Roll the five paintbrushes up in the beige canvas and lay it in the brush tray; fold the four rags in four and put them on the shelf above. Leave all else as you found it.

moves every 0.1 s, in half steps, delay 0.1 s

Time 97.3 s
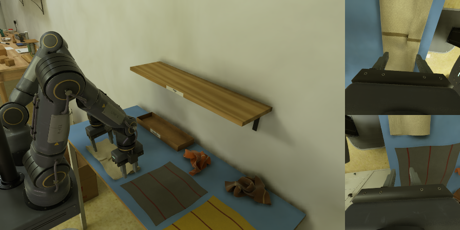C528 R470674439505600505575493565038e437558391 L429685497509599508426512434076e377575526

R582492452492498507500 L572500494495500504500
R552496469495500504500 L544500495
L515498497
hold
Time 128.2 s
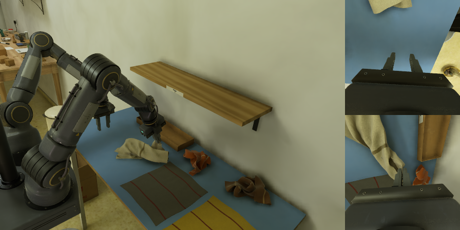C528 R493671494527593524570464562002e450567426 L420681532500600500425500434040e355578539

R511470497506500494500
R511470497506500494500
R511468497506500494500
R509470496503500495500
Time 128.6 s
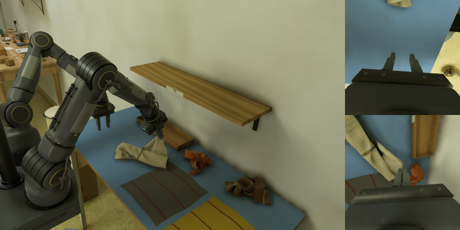C528 R496665494531591527568459560002e449565422 L420681532500600500425500434040e355578539

R506480497502500497500
hold
hold
hold
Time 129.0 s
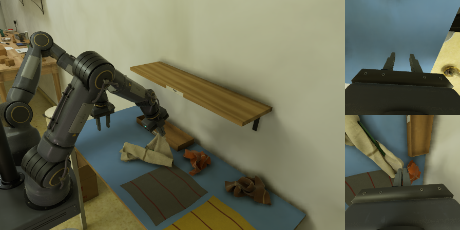C528 R498661494533590529567456560002e448564420 L420681531500600500425500434040e355578539

hold
hold
hold
R489488503504500497500
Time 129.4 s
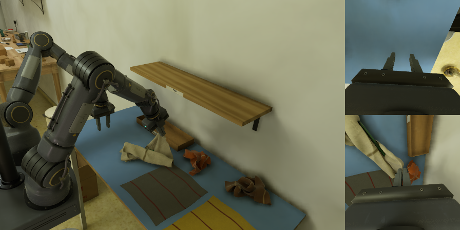C528 R498661494533590529567456560002e448564420 L420681532500600500425500434040e355578539

R482478508506500494500
R478472511507500492500
R478472511506500494500
R477472512506500494500
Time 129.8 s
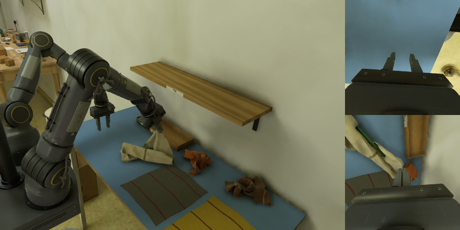C528 R495658495536588532566452558002e444562419 L420681531500600500425500434040e355578539

R477472512507500492500
R477472512507500492500
R478472511506500494500
R478472511506500494500
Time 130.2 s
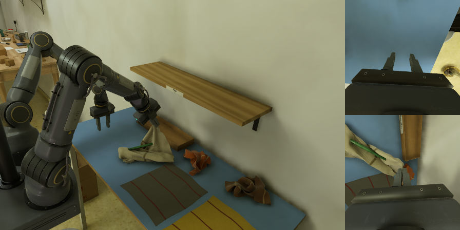C528 R490651499540584536563446556002e440559418 L420681532500600500425500434040e355578539

R480474512507500492500
R477474512507500492500
R478474511506500494500
R478472511506500494500
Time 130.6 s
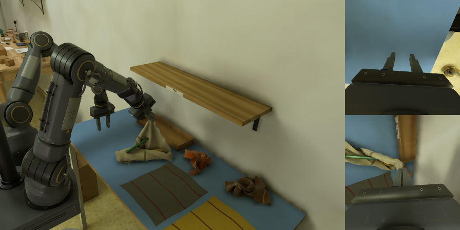C528 R485646501544580540560440553002e436558416 L420681532500600500425500434040e356578539

R480472512507500492500e475492500
R477472512507500492500
R477472512507500492500
R479474509506502494500
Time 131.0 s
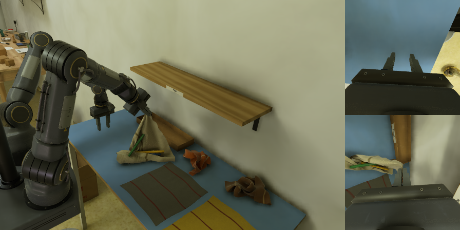C528 R481640504548576543557435551002e431556415 L420681532500600500425500434040e356578539

R478474511506500494500
R478472511507500492500
R481474510507500492500
R487482507
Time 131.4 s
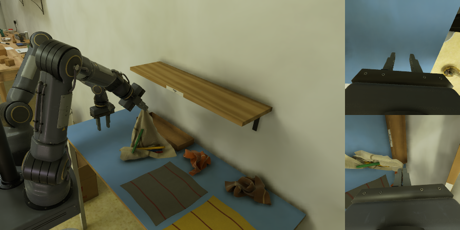C528 R477636507552572546554431548002e427555414 L420681532500600500425500434040e356578539

hold
hold
hold
hold
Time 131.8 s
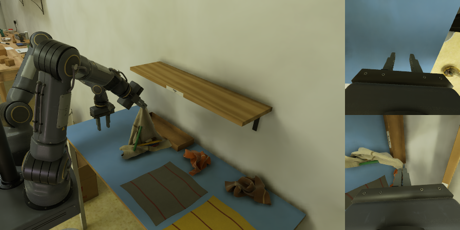C528 R476634508553571547553429547002e426555413 L420681532500600500425500434040e356578539

hold
hold
hold
hold
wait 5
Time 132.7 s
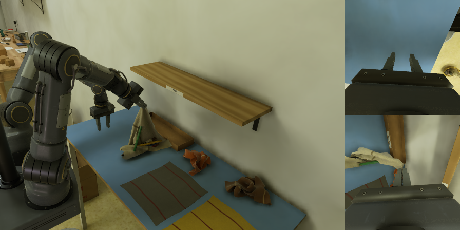C528 R476634508553571547553429547002e426555413 L420681532500600500425500434040e356578539

R494490499503496499500 L493494501497496494500
R488482498503490499500 L486488504492490486500
R485476498502488497500 L483484506489486482500
R487476499502488497500 L484486507489488482500
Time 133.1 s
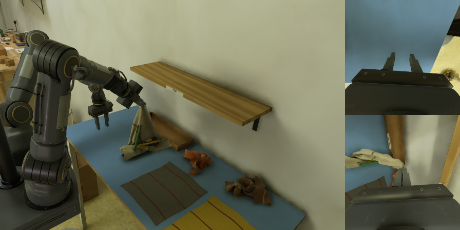C528 R474631508551570550550429548002e427555411 L418680532507600496429502430040e351577539

R487478499503488499500 L484488507491488483500
R487478499503488499500 L484486507491488483500
R486478501504488497500 L484486505489488482500
R486476501504488497500 L485486506489486482500
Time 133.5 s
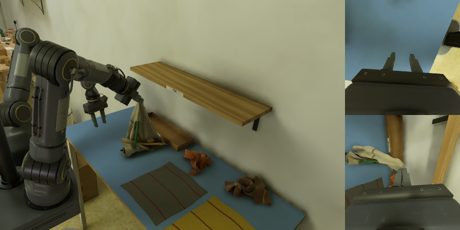C528 R471627508548568555545427552002e427554406 L415677534520598490436505424040e341574537

R486476501503488499500 L484486507489486482500
R486476501503488499500 L484486507489488482500
R485476503502488497500 L483486506491488483500
R486476504502488497500 L485486506491488483500
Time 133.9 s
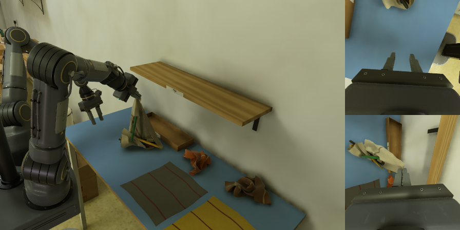C528 R468622509543567561540426554002e428555402 L412674536533593485444507417040e331573535

R486474504504488497500 L485486506489486482500
R486476504503488499500 L485486506489488482500
R484476505503488499500 L484486507489488482500
R485474506503488499500 L483486506489488482500
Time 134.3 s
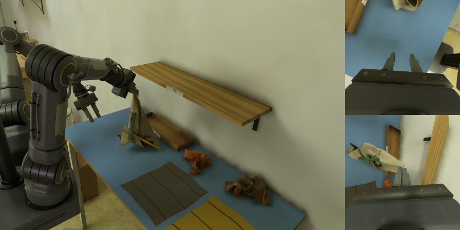C528 R466617510539565565533424556002e429555399 L409672537546587482453507412040e322573532

R485474506503488499500 L484486505489486482500
R486476504503486499500 L485486506491486483500
R485476506503484499500 L484486507491488483500
R485474506503484499500 L485486506489488482500e446528497
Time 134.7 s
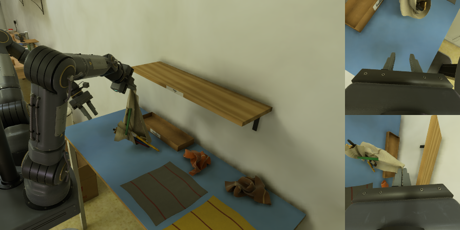C528 R463612512533564570528423558002e429555396 L405669539558579481463505407040e312575530

R484474507504484497500 L484486507489488482500
R483474509505484498500 L484486507489486482500
R484474507504484500500 L485486506489488482500
R484474507503484499500 L486486504491488483500
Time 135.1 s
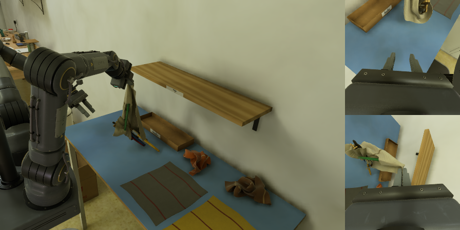C528 R460608514526562574521422558002e430556395 L402667541568571481471502404040e302581529

R483474509503484499500 L490490501494492490500
R483474509503484499500
R483474509503484499500
R483472509503484499500
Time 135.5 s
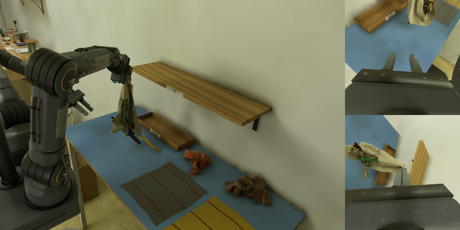C528 R457603516517561578514420559002e431556394 L401665542574564482477500403040e295585528

R481472510504484500500
R482474511504484500500
R481472513503484499500
R481472513503484499500
